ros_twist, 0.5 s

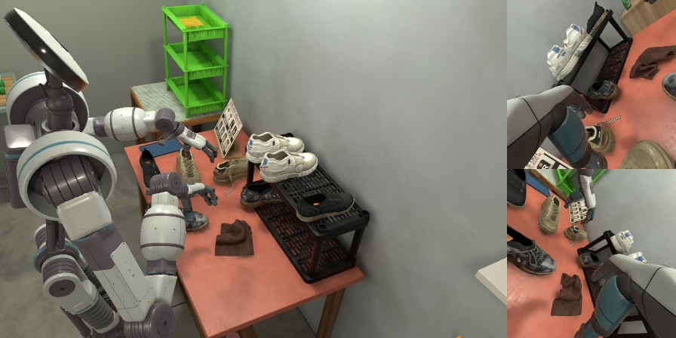R 447 -42 240, 29 -26 -92, 79 61 7, 107, tips 21 -6 153, 30 122 155, 6 122 154. L 599 348 194, 29 15 -95, -76 63 -14, 92, tips 22 -2 153, 30 -114 155, 6 -114 154. Base. Camera -20 -1189 1399, 40 69 -61, 88 -46 7

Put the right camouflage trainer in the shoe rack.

right_twist: {linear: {x: -0.087, y: 0.220, z: -0.068}, angular: {x: -0.22, y: -0.11, z: 0.19}}
right_gripper: {position: 0.107}
right_thumb: {thumb_x: 0.000, thumb_y: 0.000, thumb_z: 0.000}
right_index: {index_x: 0.000, index_y: 0.000, index_z: 0.000}
right_middle: {middle_x: 0.000, middle_y: 0.000, middle_z: 0.000}
left_twist: {linear: {x: -0.103, y: 0.160, z: 0.037}, angular: {x: -0.40, y: 0.15, z: 0.54}}
left_gripper: {position: 0.092}
left_thumb: {thumb_x: 0.000, thumb_y: 0.000, thumb_z: 0.000}
left_index: {index_x: 0.000, index_y: 0.000, index_z: 0.000}
left_middle: {middle_x: 0.000, middle_y: 0.000, middle_z: 0.000}
cmd_vel: {linear: {x: 0.000, y: 0.000}, angular: {z: 0.000}}
